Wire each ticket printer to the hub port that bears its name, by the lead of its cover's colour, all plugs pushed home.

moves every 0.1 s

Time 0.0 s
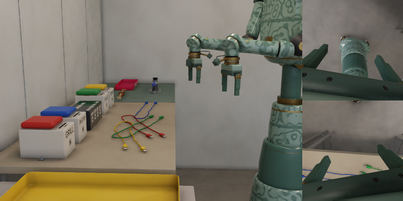C510 R563562731501600500524500403110e635508728 L591563635500600500477500597110e663509628

hold
L500499500e499500491
Le497499477
Le495496467
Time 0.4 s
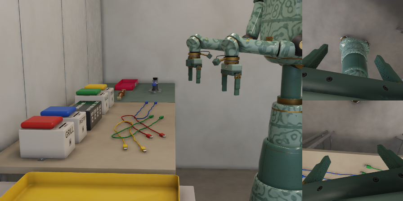C510 R563562731501600500524500403110e635508728 L591563635500600500477500597110e662509624

L500500500e493494464
Le490491465
Le489488465
L500499501e487486467
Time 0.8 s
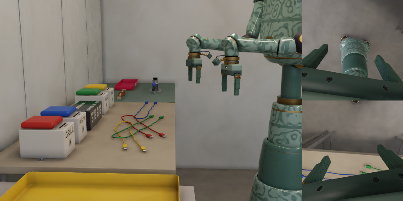C510 R563562731501600500524500403110e635508728 L591563635500600499477501597110e658506609

Le486484469
Le484481471
Le483479474
R501494500500500500460 L501494497501500500460e487481477
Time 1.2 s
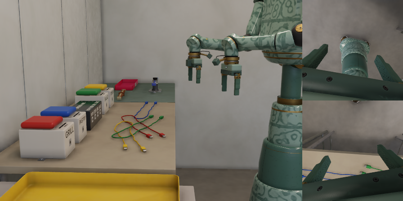C510 R563562731501600500524500403110e635508728 L591563635500600499477501597109e651498597

R501482500500500500460 L502485491501500500460e496486479
R501469500500500500460 L504474484501500500460e502489478
R501459500500500500465 L506465478500500500472
R501454500 L507461475
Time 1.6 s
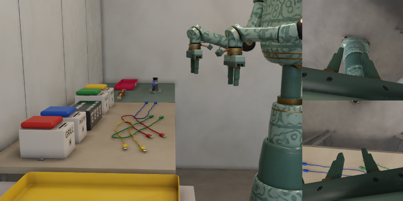C510 R563548731500600501524501403042e634509731 L593551627500600500477500597042e651492586

R500454500e485497530 L506461475
R497456499499500500500e476492560 L505463477
R498462499e470481579 L505468481
R502469501e471474570 L504472484
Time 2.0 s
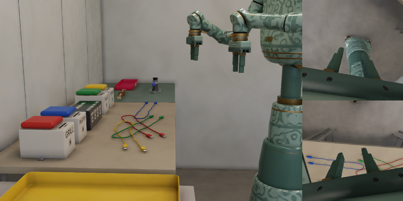C510 R563530731499600501524501403042e626505754 L595536618500600500477500597042e653485576

R503470502500500498500e474472551 L504473484
R502463500e472467541 L506469480
R501455499e470460538 L507463475500501500500
R501457501e474461530 L507459473
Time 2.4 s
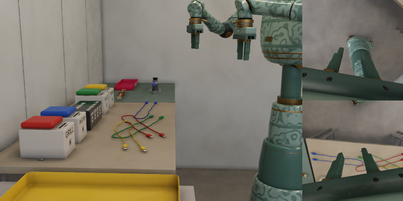C510 R563514731500600501524501403042e614490773 L597522609500600500477500597042e655476568

R501466502499500499500e481469520 L507459474
R501479501e489481511 L506463477
L505471482
R500498500 L503482489
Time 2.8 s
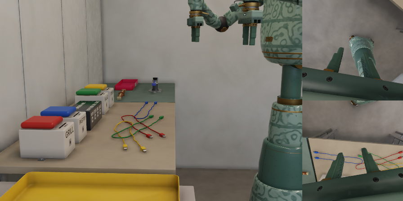C510 R563507731500600501524500403042e609482779 L600508600500600500477500597042e658466560

hold
L500499499
hold
hold
R500501500 L500501500
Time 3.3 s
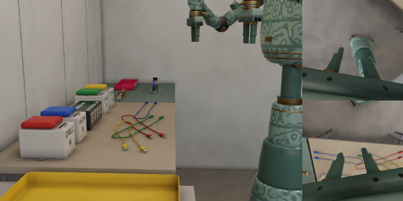C510 R563507731501600500524500403042e609482779 L600507599500600500478500597042e658464559

R500505500e500505500 L500505500e499498497
R500509500e500510500 L500510500e499498496
R501514500e499514500 L501514500e499504496
R501517500e499518500 L500517501e499509497
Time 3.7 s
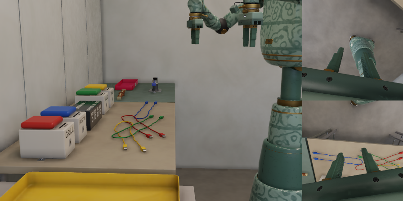C510 R563510731501600500524500403042e609486778 L599510599500600500477500597042e658465558

R501522500e500522500 L500521500e499513497
R500524500e501524499 L501524500e500515498
R500525500e502524499 L501526500e500517498
R500522500e500522500 L500523500e499517499
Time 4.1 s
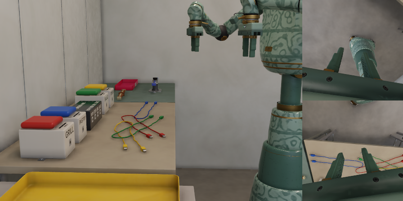C510 R563522731501600500524500403042e609496778 L600522599500600500477500597042e658471557

R500522500e500522500 L500521500e499517499
R500521501e500521500 L501521501e499517499
R501520500e500520501 L501519500e499517499
R501518500e499519501 L500518500e499516499
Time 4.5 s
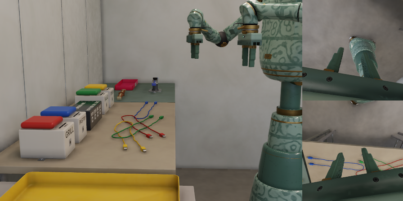C510 R563531731501600500524500403042e609505778 L600531599500600500477500597042e657479556

R500520500e499520500 L500520500e499517499
R500520500e499520501 L500520500e499517499
R501519500e498519501 L500518500e499517498
R501520500e499521501 L501520500e499518499
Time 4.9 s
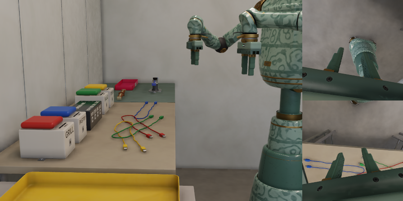C510 R563539731501600500524500403042e609514779 L599539599500600500477500597042e657486556

R500520500e499521500 L501521500e499519499
R500519500e498520501 L500519500e498518499
R500520500e498520501 L500520500e498518498
R500522500e499521501 L500521500e498519498
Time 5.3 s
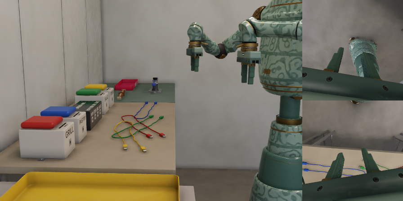C510 R563547731501600500524500403042e608523779 L599547599500600500477500597042e656494555

R500522501e499522501 L501521500e498519499
R501521501e499522501 L501521500e498520498
R501520500e498521501 L500521500e498519498
R500519500e497520501 L500520500e498518498
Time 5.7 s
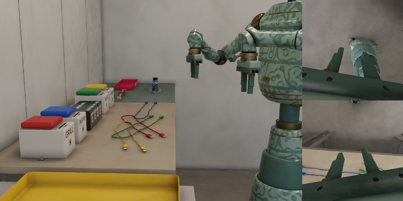C510 R563558731501600500524500403042e608532780 L599558599500600500477500597042e656503554

R500521500e498521501 L501521500e498519498
R500521500e498521501 L501520500e498519498
R500521500e498521501 L500520500e497519498
R500521500e498522501 L500521500e497519498
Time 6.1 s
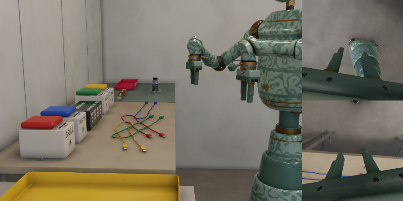C510 R563567731501600500524500403042e607541780 L600567599500600500477500597042e655511553

R500522500e498523501 L500521500e497519498
R500522500500500499500e497521501 L500518500e497518497
R500518500e495518502 L501514501e497516497
R500513500e496513501 L501510501e498511498
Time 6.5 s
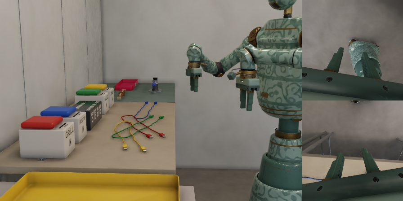C510 R563576731501600500524500403042e605550781 L599575599500600500477500597042e654519552

R500507500e498507500 L501505500
Re500502499
hold
hold
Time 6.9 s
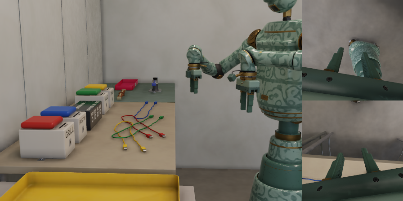C510 R563578731501600500524500403042e605552781 L600576599500600500477500597042e654520552

hold
hold
hold
B501500500
B503501500
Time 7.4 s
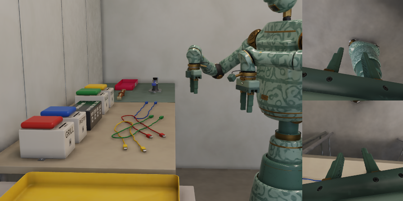C510 R563578731501600500524500403042e605552781 L600576599500600500477500597042e654520552

B506501500
B508502499
B510502499
B511502499
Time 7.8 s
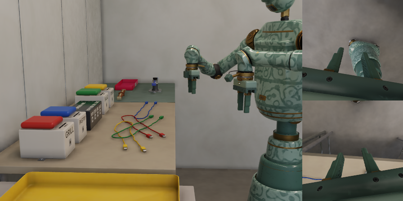C510 R559578729501600500523500403042e602552779 L596576598500600500478500597042e651520550

B513503500
B515503499
B517504499
B518504499
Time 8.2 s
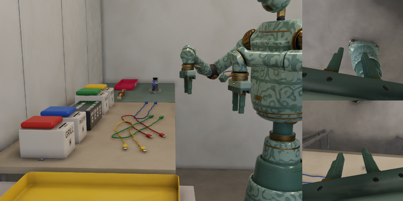C510 R553578727501600500523500403042e597552777 L589576595500600500478500597042e644520548

B520504499
R501500500 B521504499
B523505499
B524505499
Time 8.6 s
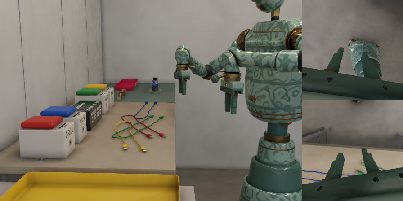C510 R544578723501600500523500403042e589552773 L580576591500600500478500598042e636520544

B526505498
B527506498
B528506498
B528506499
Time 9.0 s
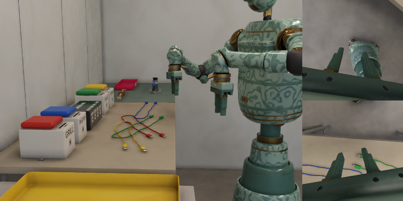C510 R535578719501600500522500403042e578552769 L570576587500600500479500598042e624520539

B529506499
B530506498
B531507498
B531507498
